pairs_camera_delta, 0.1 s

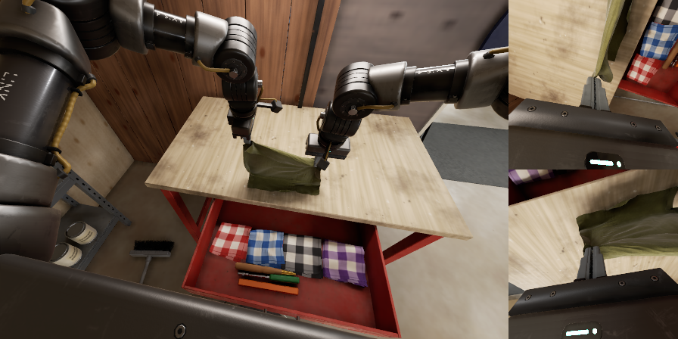R 208 -21 628, 4 46 89, -98 -13 12, 2. L -22 -98 612, 4 44 90, -18 88 -43, 1. Base. Camera 1457, 0 -64 -77

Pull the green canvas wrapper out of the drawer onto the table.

R: position x=+2 y=-1 z=+21 rotation rx=+1.2 ry=-0.1 rz=+0.0 grip=-2 | L: position x=+4 y=-2 z=+27 rotation rx=+1.5 ry=+0.4 rz=-0.4 grip=-1 | base forward=+0 left=+0 turn_left=+0.0
